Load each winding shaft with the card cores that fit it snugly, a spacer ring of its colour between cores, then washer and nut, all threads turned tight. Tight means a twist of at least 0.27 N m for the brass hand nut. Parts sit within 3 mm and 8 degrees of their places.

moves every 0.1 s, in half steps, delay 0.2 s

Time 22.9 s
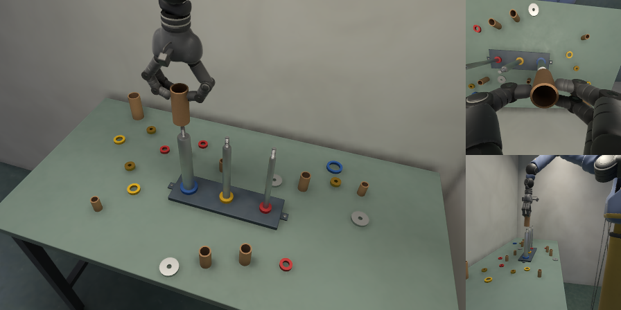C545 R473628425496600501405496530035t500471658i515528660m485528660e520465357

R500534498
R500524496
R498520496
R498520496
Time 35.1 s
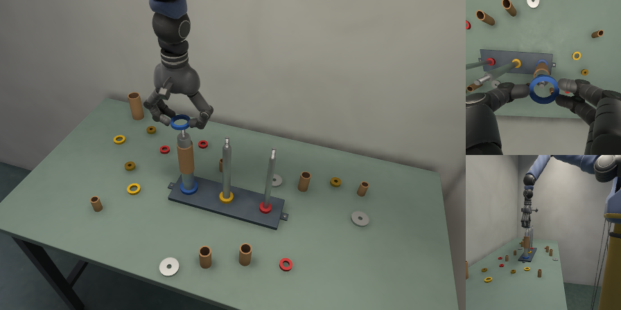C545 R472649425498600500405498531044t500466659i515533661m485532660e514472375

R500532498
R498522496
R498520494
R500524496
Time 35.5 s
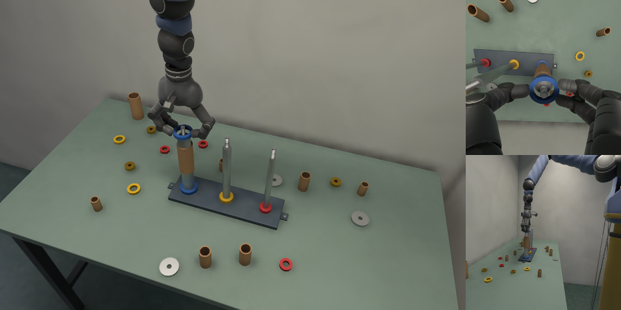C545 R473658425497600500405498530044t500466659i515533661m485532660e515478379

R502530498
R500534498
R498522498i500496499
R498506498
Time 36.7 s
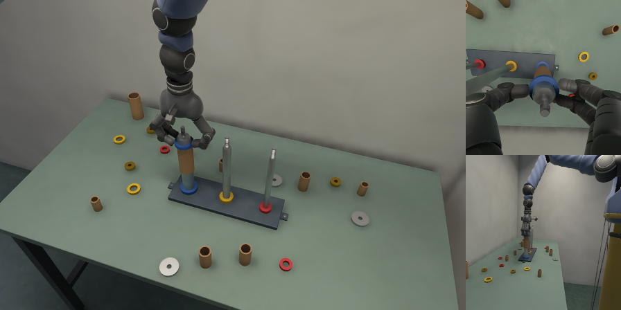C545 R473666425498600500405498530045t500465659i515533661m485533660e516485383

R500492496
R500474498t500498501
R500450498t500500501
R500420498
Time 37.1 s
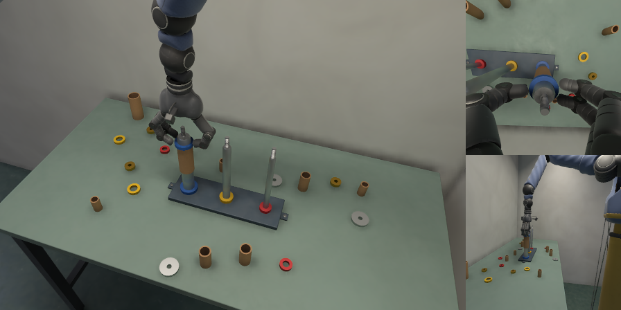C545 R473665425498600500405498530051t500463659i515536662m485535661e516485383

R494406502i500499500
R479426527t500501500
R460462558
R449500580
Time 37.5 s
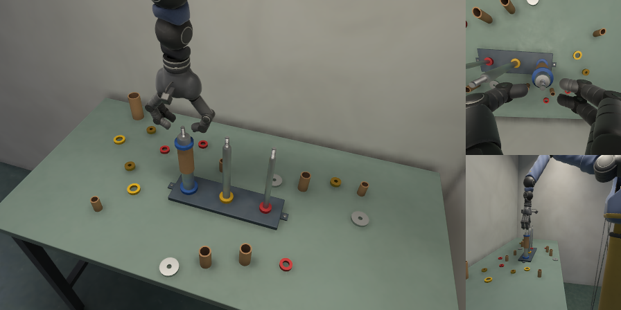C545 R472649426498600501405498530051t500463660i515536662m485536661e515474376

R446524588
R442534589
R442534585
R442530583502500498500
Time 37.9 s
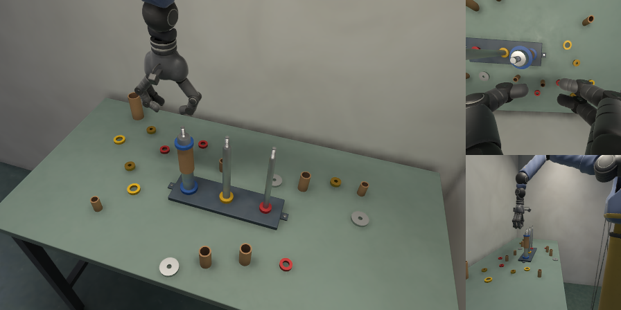C545 R462650442497600500405498530050t500463660i515535662m485536661e514481383

R444530583
R444532585
R444534585
R449532576
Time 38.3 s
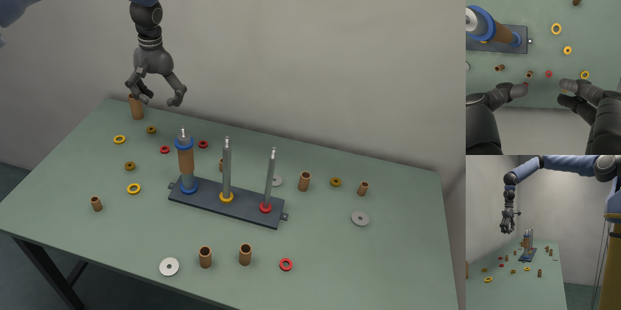C545 R450657461498600499405498530050t500463660i515535662m485536662e512501396

R455526568
R459524560502500498500
R461522560
R460524558
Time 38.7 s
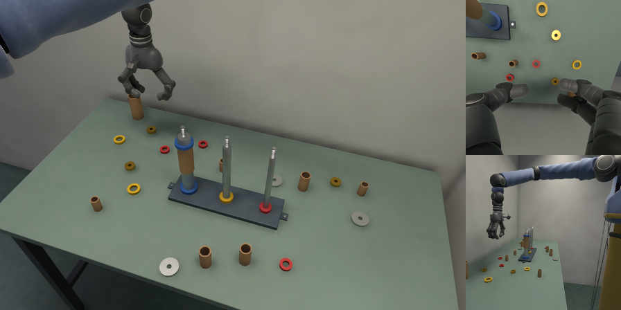C545 R440664477498600499405498530050t500463660i515535662m485536662e511528405

R464520554
R468518543
R474512539502500498500
R476512535e453554526
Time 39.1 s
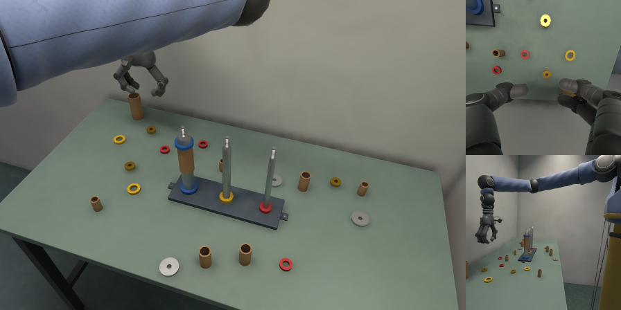C545 R433669489498600499405498531050t500463660i515535662m485536662e505558410

R476512535e455530528
R474514539e451522532
R470518543e445526534
R468518545e440526537
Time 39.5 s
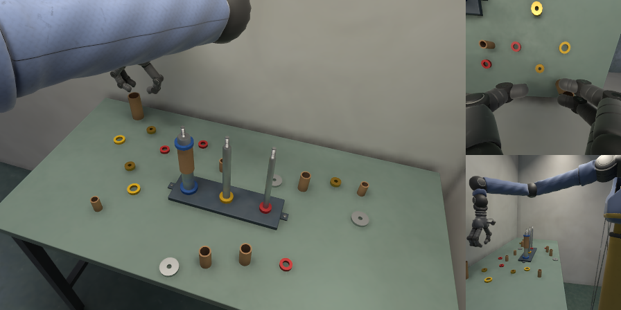C545 R427673497499600499405499530050t500463660i515535662m485536662e497568414

R466524552e432532537
R461536562502500498500e414542540
R461546560e412542538
R470544541e431528529
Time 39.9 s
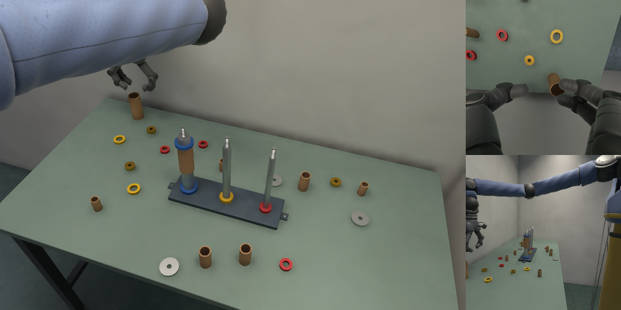C545 R420678508499600499405499530050t500463660i515535662m485536662e485573421

R485532521e461514516
R496514504e480506509
hold
hold
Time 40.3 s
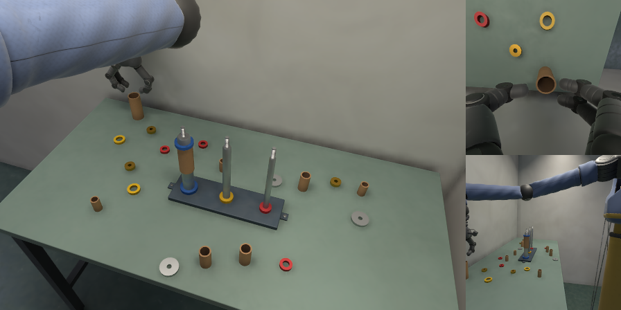C545 R415687517500600499405500530050t500463660i515535662m485536662e472578427

hold
R496516502t500501499i500499499m500499499e482506507
R494534504e474506511
R494540502e472512509
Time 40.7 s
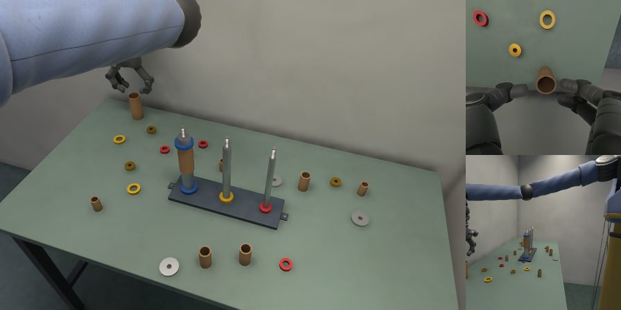C545 R415687516500600500405500530050t500463660i515535662m485536661e472578427

R498534498t500500499i500500499
R500530496
R502524496
R500514496
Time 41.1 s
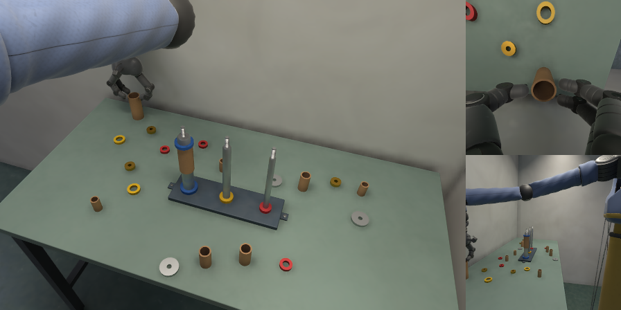C545 R414696517500600499405500530048t500464659i515534661m485535661e469579428

hold
hold
hold
hold
hold
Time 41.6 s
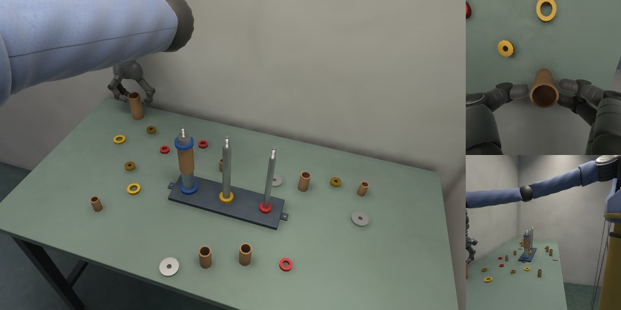C545 R414699517500600500405500530049t500464659i515534660m485535661e468581428

R500494496
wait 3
R500496498t500505500i500495500m500495500
R500498498
Ri500495500
Rt500506500i500495500m500494500
Ri500495500m500494500
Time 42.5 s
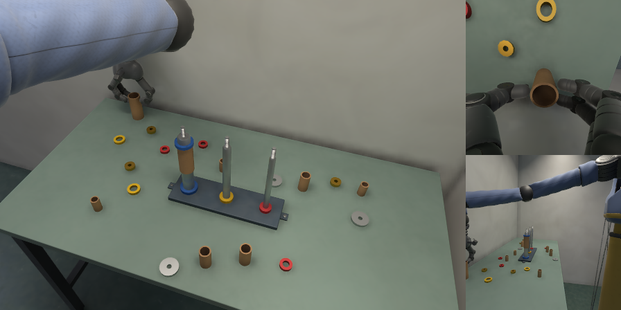C545 R414699517500600500405500530042t500467659i515531660m485532661e468581428

Rt500499500i500499500m500499500
Rt500503498i500497498m500497498
Rt500507497i500494497m500494497
Rt500511495i500492496m500492496
R500490496
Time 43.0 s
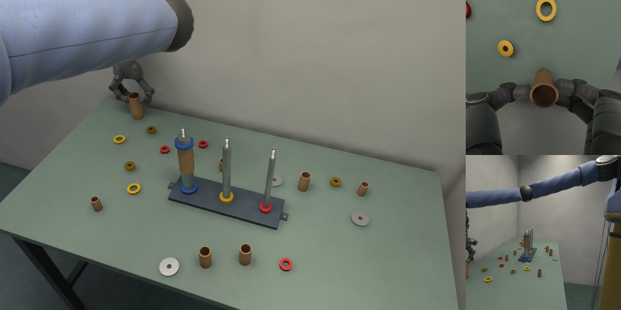C545 R414699517500600500405500530038t500469659i515528661m485529661e468581428

R504470492t500510496i500491497m500491497
R509448484
R524428461
R537418438500500502500m500491496
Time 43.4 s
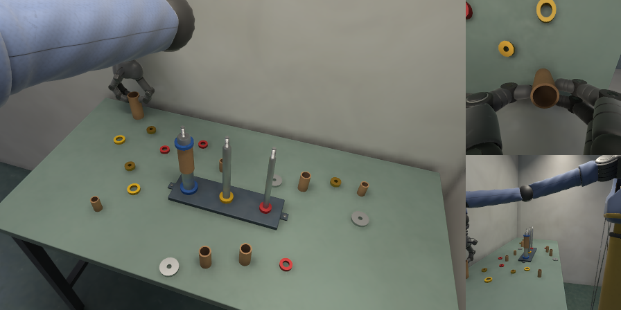C545 R414697517500600500405500530035t500471657i515528660m485528660e470580428

R549416424
R550422418
R552428416498500502500
R552430416
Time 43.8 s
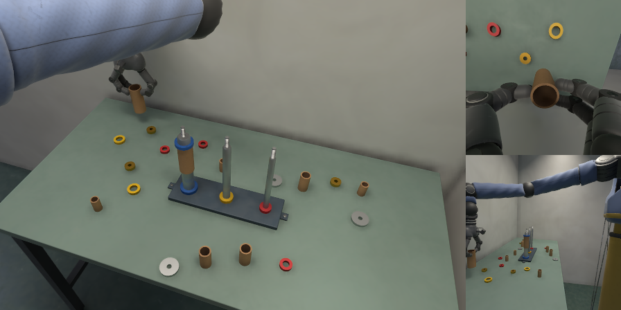C545 R421682506499600501405499530035t500471658i515528660m485528660e486569422

R552430416498500502500
R552430414498500502500
R552430414
R554430414
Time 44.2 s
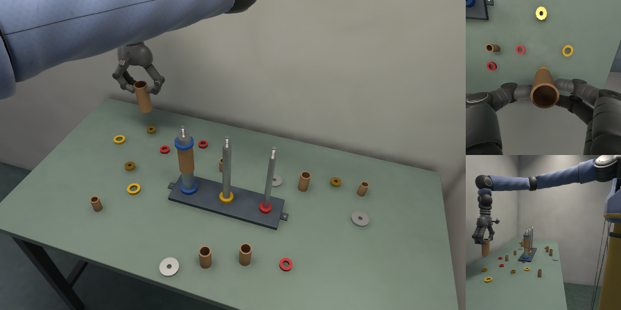C545 R432668490499600501405499530035t500471658i515528660m485528660e504551412

R554430414498500504500e551394438
R552430414
R554430414
R554428414498500502500
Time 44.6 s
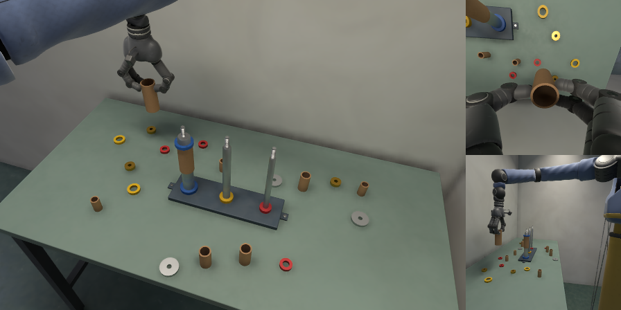C545 R443655472498600501405498530035t500471658i515528660m485528660e516527400

R554430414
R552430414
R554434414498500502500
R556436411498500504500e528422401
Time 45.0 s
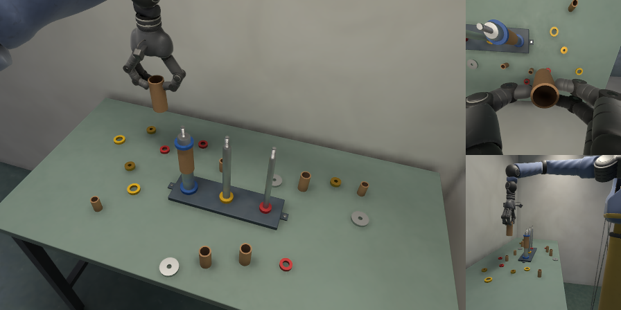C545 R454641455497600502405497530035t500471658i515528660m485528660e525505383

R558446407e525430395
R556460407e522440399
R549480422
R534494442
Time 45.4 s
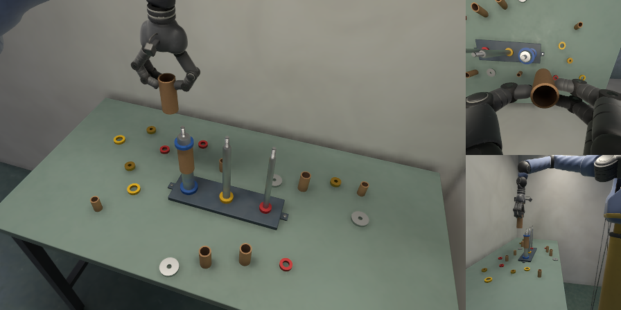C545 R465629437495600502405495530035t500471658i515528660m485528660e530488362

R517502469
hold
hold
hold
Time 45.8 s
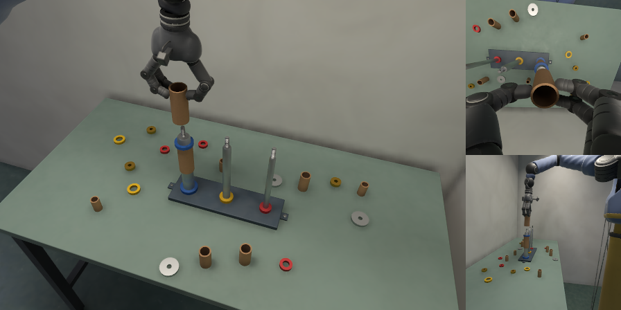C545 R473627425495600501405495530035t500471658i515528660m485528660e532481349

hold
R500496496
R500506496
R498524498498500498500
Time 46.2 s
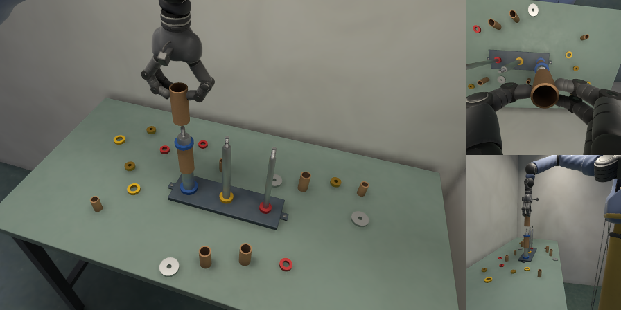C545 R473627425495600501405495530035t500471658i515528660m485528660e532481349

R498538500498500496500
R498546500
R498542500
R498530498
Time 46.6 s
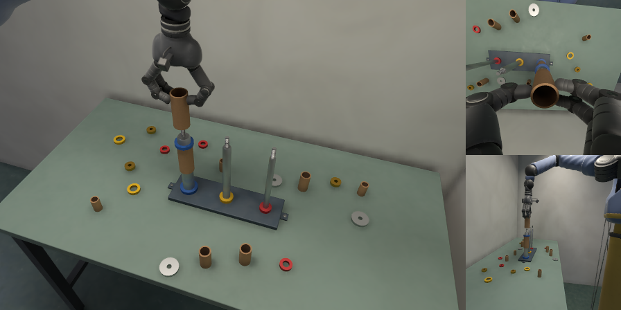C545 R473631425496600500405496530035t500471658i515528660m485528660e532483353

R500522496
R500518496
R498524496
R498532498t500509498i500490496
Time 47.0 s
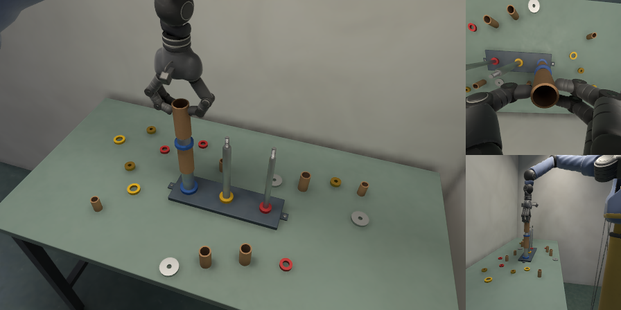C545 R473639425497600500405497530035t500471658i515528660m485528660e531486357

R498542500
R498550498
R498554498
R498558498e501540532
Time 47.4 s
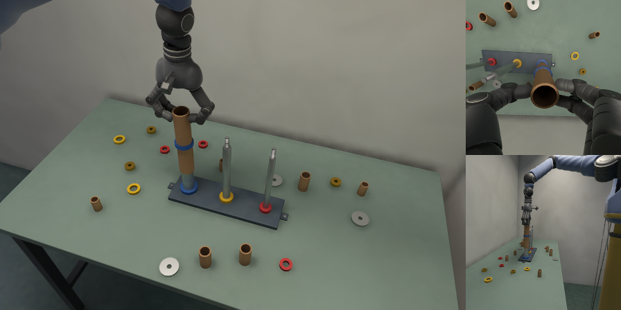C545 R473646425497600500405497530034t500471658i515527660m485528660e531489361

R500558498
R498558498
R498556498
R498552498
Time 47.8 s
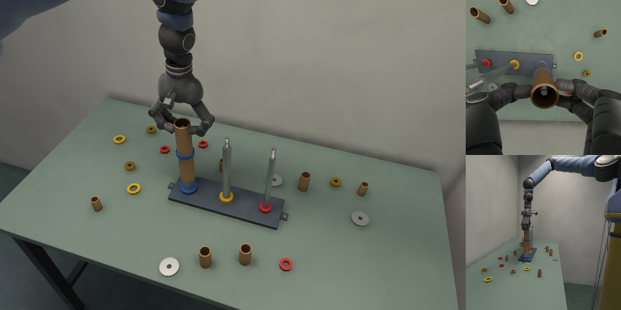C545 R473656425496600500405497530034t500471657i515527660m485528660e531495366

R498540498
R498522498
Rt500510497i500491497
hold
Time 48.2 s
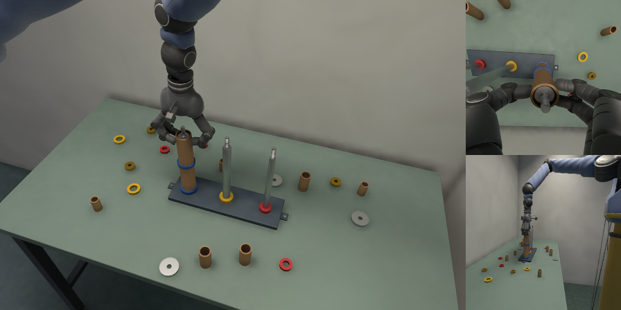C545 R473665425497600500405497530034t500471657i515527660m485528660e530500371

hold
Rt500505499i500496499m500495499
R498506498t500500501i500499500m500499500
Rt500498500i500501500m500501500
Rt500497500i500503500m500503500
R498504498t500497500m500503500
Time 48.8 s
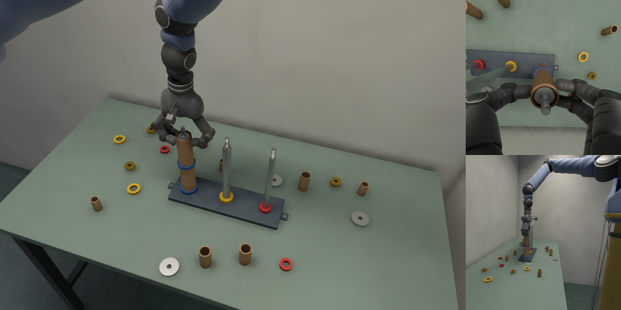C545 R473665425497600500405497530035t500470657i515528659m485528659e530500371

hold
hold
R500492496i500501500
R500474496
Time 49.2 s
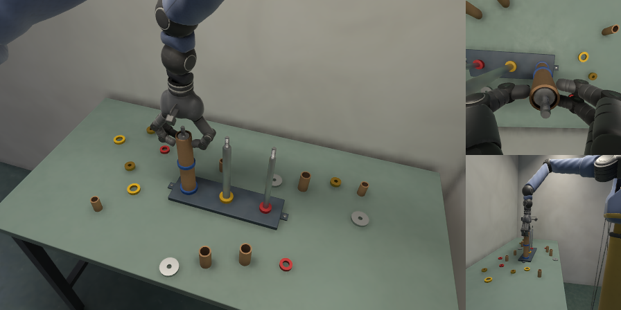C545 R473666425497600500405497530041t500467657i515530659m485531659e530501372

R500450498t500500501i500502500m500501500
R498422498
R504406492t500500501e510458450
R521416469i500501501m500501501
